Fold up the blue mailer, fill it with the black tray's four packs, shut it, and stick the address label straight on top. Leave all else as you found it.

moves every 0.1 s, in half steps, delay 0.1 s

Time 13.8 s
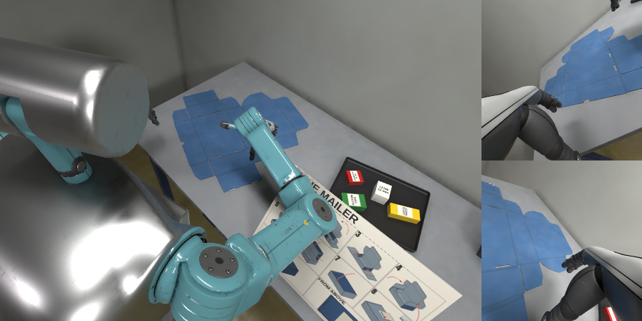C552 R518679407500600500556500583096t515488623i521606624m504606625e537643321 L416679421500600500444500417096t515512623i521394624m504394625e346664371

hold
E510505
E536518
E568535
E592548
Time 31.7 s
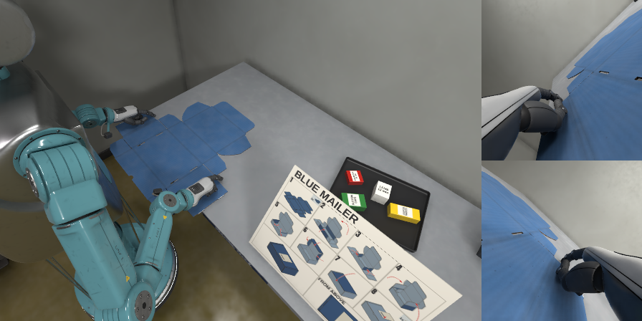C552 R474714381527593526569462562000t533578594i529610621m505541564e438665282 L395715467528593526432538438000t533422595i529390622m505460564e301673406

Rt500498503e413530519
Re415526526
Re419522530
Re445514523 Lt501502502i501502500
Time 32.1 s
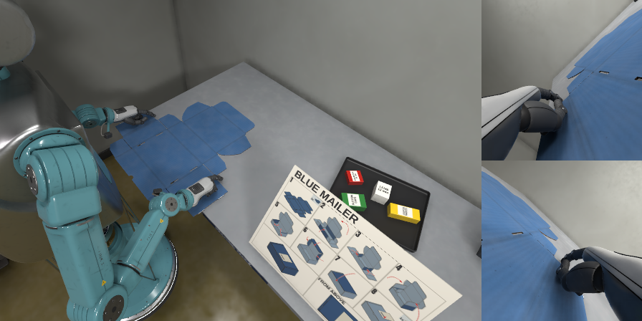C552 R474715381527593526569462562000t533578595i529610621m505541564e420670285 L395715467528593526432538438000t533422595i529390622m505460564e301673406

hold
hold
R494482500496494502500 L503484511497502503500
R486460506494486503500 L508466524496508507500i500502501
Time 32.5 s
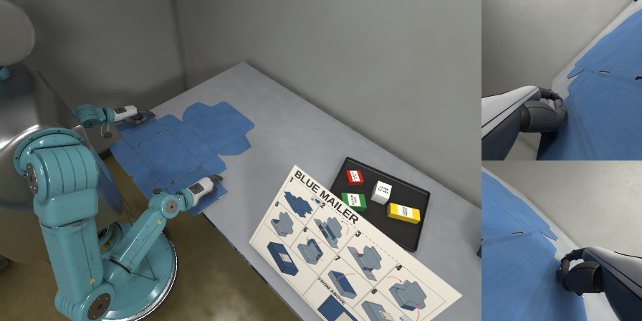C552 R474715381528593526569462562000t532578595i529610621m505541564e414672288 L395715467528593526432538438000t533422595i529390621m505460564e301673406

R471450517492476503500t501500500 L507460528494516513500t499500500i499500501
R456456525490468505500t500501498 L501468525491524522500t499499499i499499500
R448460528489462506500t500502498 L497472524489528525500t499498498
R448462528488462508500 L497474524489530525500i500499499
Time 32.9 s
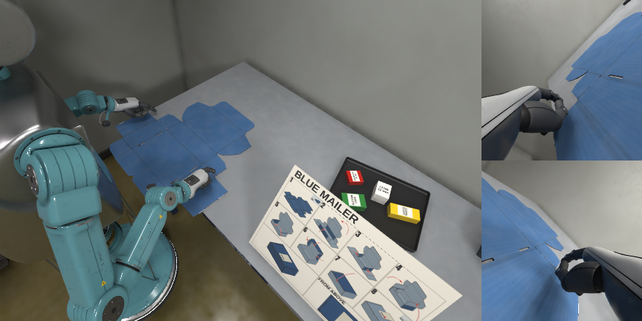C552 R468706384521595524559468574000t533577596i529610621m505541564e425669284 L396708472521596519422528444000t533423596i529391622m505460564e299672424

R446464527488462508500t500501499 L498474523489530525500t500499499
R446464527488462508500 L497474524489528525500
R446464527488462508500 L497474524487528526500
R446468527488462508500 L498476523487528526500
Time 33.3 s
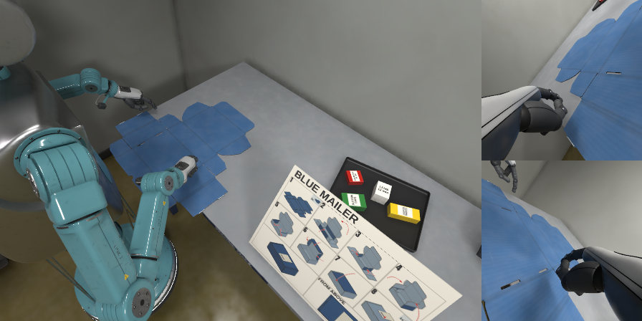C552 R456698390511597520537477590000t533578595i529610621m505541564e440667286 L395703477506599508409509461000t532422595i529390621m505460564e299663449

R445476523489462506500 L497476524489528525500
R444484520490462505500 L498478523488528522500
R440492516493460502500 L503486524489528515500
R438500512494460500500 L507496525490528505500
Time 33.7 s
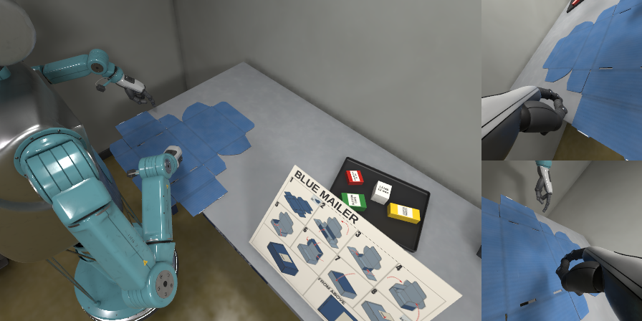C552 R444693394502599513512486598000t533578595i529610621m505541564e450668294 L393698481488599501403489480000t532422595i529390621m505460564e305655464

R438508509493460499500 L510510528492526490500
R438512506493462499500 L516520528493526478500
R438512506493462499500 L519528530496526472500
R437512507492460500500 L519530530497526470500
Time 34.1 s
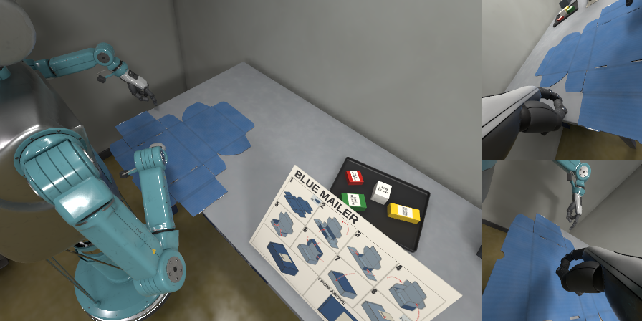C552 R431694396500600509483491598000t533578595i529610621m505541564e453669301 L396699487493600497400493501000t532422595i529390621m505460564e308654467

R437514507492460500500 L519530530496526469500
R437514507493462499500 L520530532496526469500
R438512506494462500500 L519532533496526472500
R444510506494464500500 L519534533496526472500
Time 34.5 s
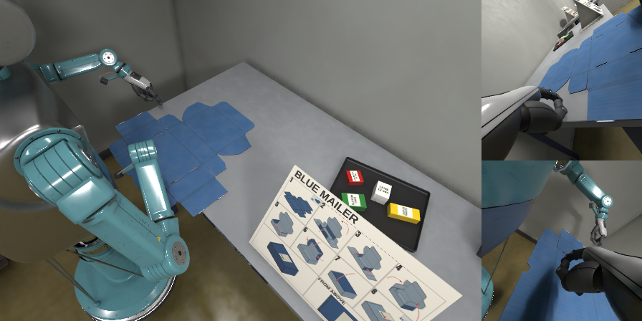C552 R418697397500600503456497590000t533578595i529610621m505541564e454672311 L401705493514599493403515520000t532422595i529390621m505460564e312657466

R463506505496476499500 L520532532497526470500
L519530530497526473500
R499500499 L511518518499516483500
hold
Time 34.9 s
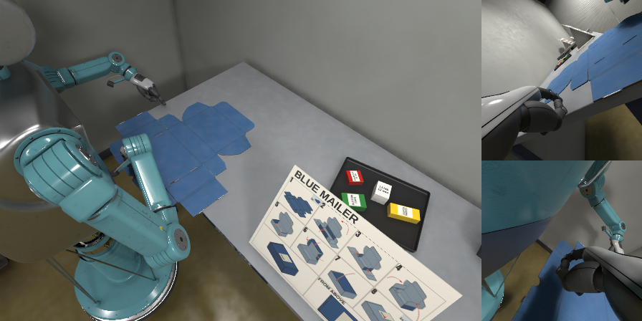C552 R410699398500600500441500580000t533578595i529610621m505541564e453674318 L405712500532594485414535536000t532422595i529390621m505460564e325661467

L500502500
hold
hold
hold
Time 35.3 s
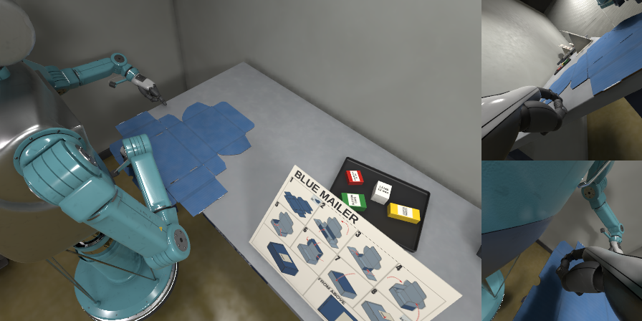C552 R410699398500600500441500581000t533578595i529610621m505541564e453673318 L406712500534593484416538538000t532422595i529390621m505460564e328661467

hold
Lt505498500i500494498m500501505
Lt515491497i499483491m500496534
Lt520484491i498477486m499455561
Lt518479483i498477483m499396539
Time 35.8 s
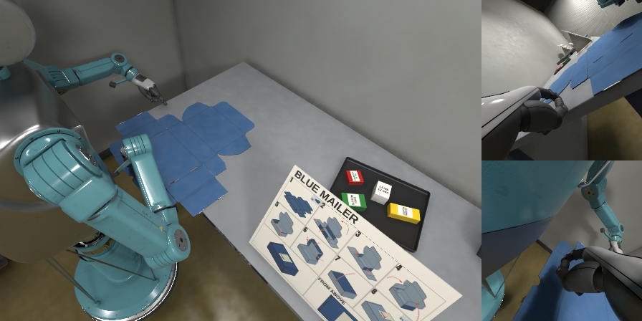C552 R410699398500600500441500581000t533578595i529610621m505541564e453673318 L406712500534593484416537538000t538420595i529383618m506462574e328661467

Lt511483481m499392503
Lt502488486i499493493m500424476
Lt498494493i500495494m501432465
Lt498498499i500496495m502433458
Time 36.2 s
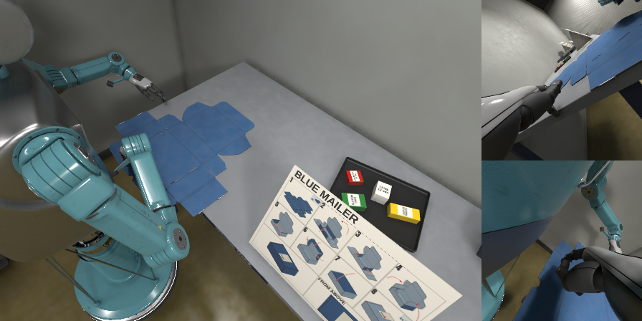C552 R409699398500600500441500580000t533578595i529610621m505541564e453673318 L402713503533593485414536537001t557398576i527361602m503404631e326661467

Lt499500501m502431451
Rt500494508i499499501m500499504 Lm503428444
Rt497473523i497498502m500500524 Lm503426438
Rt490439531i494497502m499526552 Lm503425435
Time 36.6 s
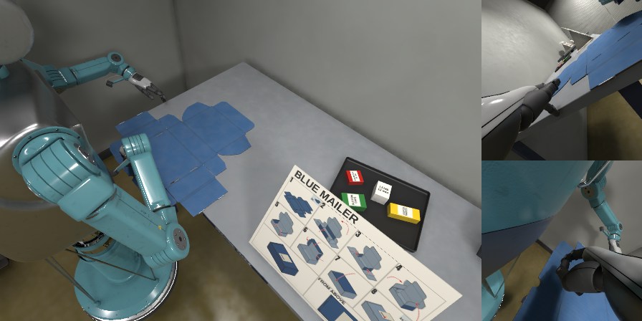C552 R409699398500600500441500581000t533577596i528610621m505540565e453673318 L402713503533593486414536536001t556396575i527357597m504403632e326661467

Rt486428522i494496502m499559554
Rt486437507m499557536
Rt490461497m500538510
Rm500520500
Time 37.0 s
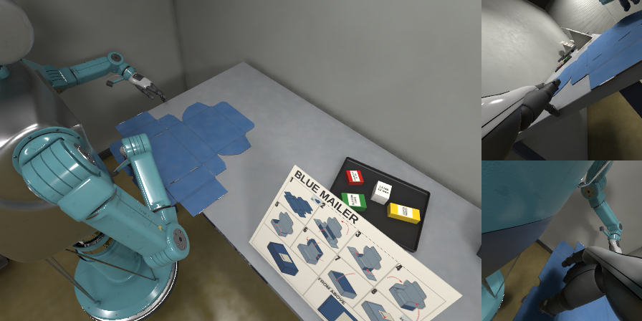C552 R409699398500600500441500581075t520507627i522606624m504587625e453673318 L402713503533593486414536536001t556397575i527357597m504404633e326661467

hold
hold
R501532496 L540510471
R498560493 L551522465m503426440
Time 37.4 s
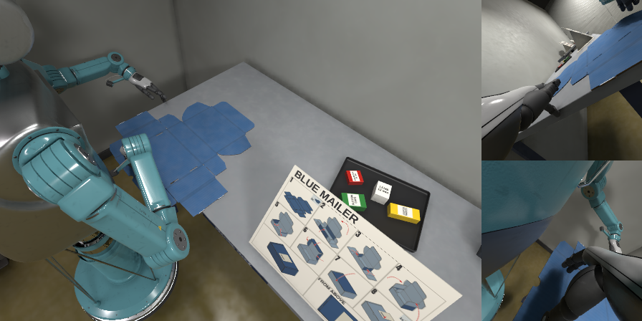C552 R409699398500600500441500581096t515488623i522606624m504606625e453673318 L402713503533593486414536536001t556397575i527357597m504404633e326661467

R500562494 L559536459
R508486500 L504500498500500500500m503420434
L493490499500502503500m505417438
Lm505425439
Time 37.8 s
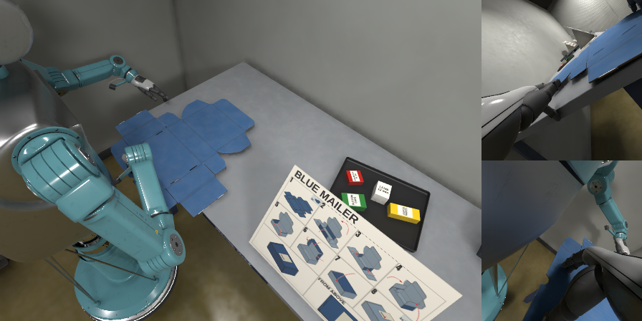C552 R409706397500600500441500581096t515488623i522606624m504606625e452674315 L404715504536592487414538534001t556397575i527357597m501405634e327662466

Lm507436438
Lm507438442
L523488483m508438438
L519482488m509439438
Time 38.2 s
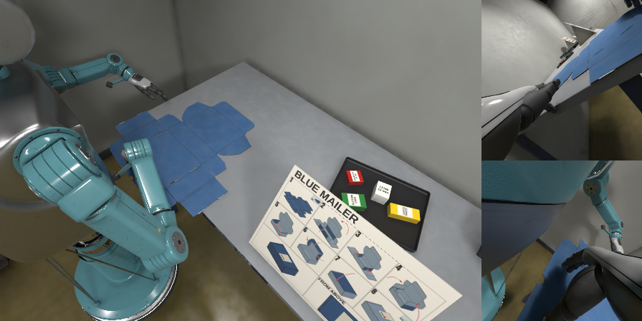C552 R409703398500600500441500581096t515488623i522606624m504606625e453674316 L401715505533594488412535533008t555396575i527357597m501390631e325661467

L515470492m509440439
L515452489t500500499m510442438
L508450494m505479471
L499468501m497509515
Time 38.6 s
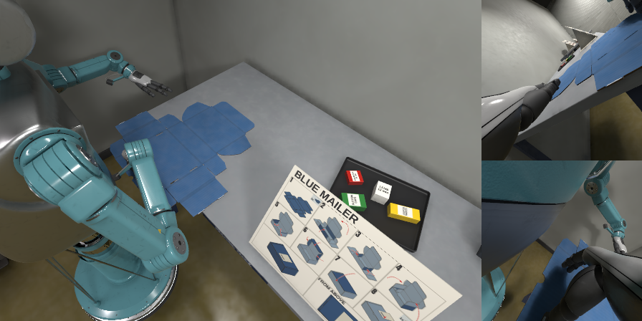C552 R410703397500600500441500581096t515488623i522606624m504606625e452674316 L403709504535593487414537535036t555396575i527357597m509333581e325660468

Lm495514525
Lm496511518
hold
Lm499503504
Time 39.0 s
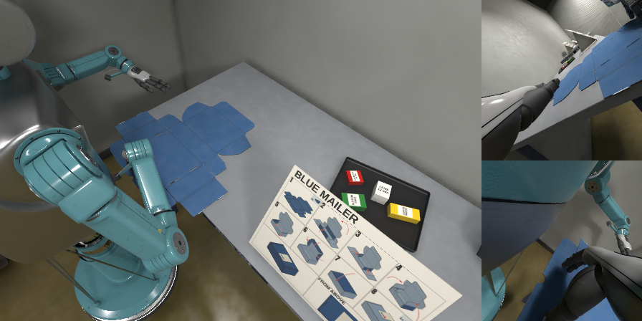C552 R410703397500600500441500581096t515488623i522606624m504606625e452674316 L403705504535593487414537536031t555396574i527357597m505344598e324659468

hold
hold
L499500501
hold
L499500501
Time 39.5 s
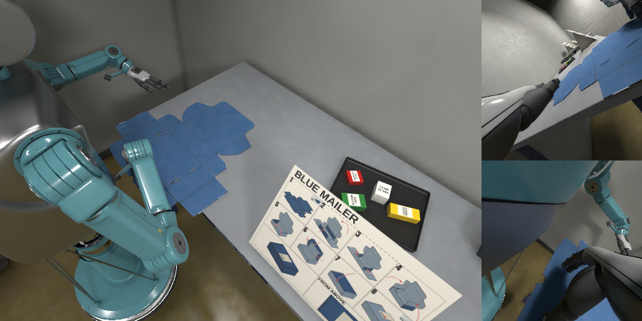C552 R410703397500600500441500581096t515488623i522606624m504606625e453674316 L403705505535593486414538536029t555396574i527357597m504347602e324659469

hold
hold
R497520497 L511518491500502500500
R496538496 L523536480
R499540499 L530544473499504501500
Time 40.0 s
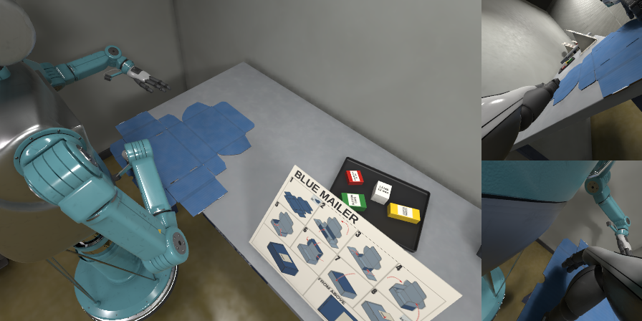C552 R409704397500600500441500581096t515488623i522606624m504607625e452674315 L403706504535593486415538536029t555396574i527357597m504347602e324660468

R501532501 L528544474
R503522500 L527544476
L531540474500502500500
L545526471
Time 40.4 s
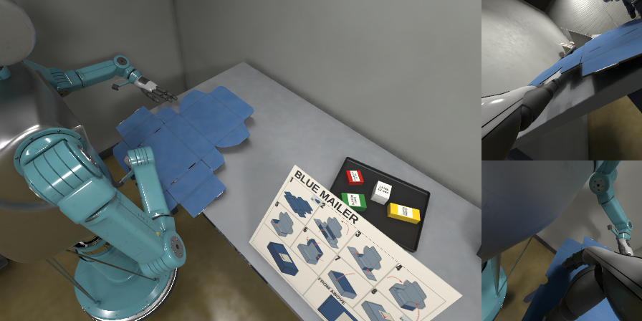C552 R409711397500600500441500581096t515488623i522606624m504607625e451674313 L409716499534593485415537537029t555396574i527357597m504347602e330663466

L559510467
L568502464
Rm500499501 L568500464
L568502464
